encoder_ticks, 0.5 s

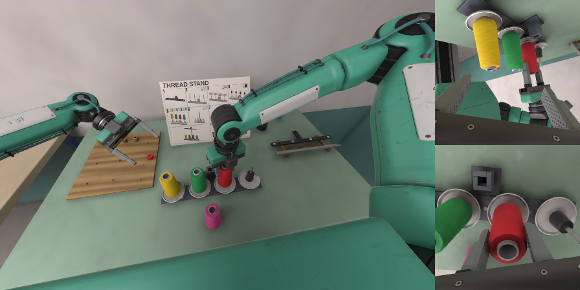R joints 114 29 -114 129 100 -69 79, 401 -82 884, 0 -1 -100, 27 -96 1, 47. L joints 91 57 -94 103 -31 77 -108, 481 175 958, -47 -72 -51, 68 -66 31, 100. Torso joints 528. Base. Camera 133 -12 1318, 66 -11 -74, -16 -99 0
3349,2373,752,3518,3183,1266,2944,47,3082,2701,973,3224,1693,2921,823,100,528,0,0,2048

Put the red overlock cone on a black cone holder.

3338,2375,743,3521,3164,1276,2949,37,3082,2701,973,3223,1693,2921,823,100,528,0,0,2048
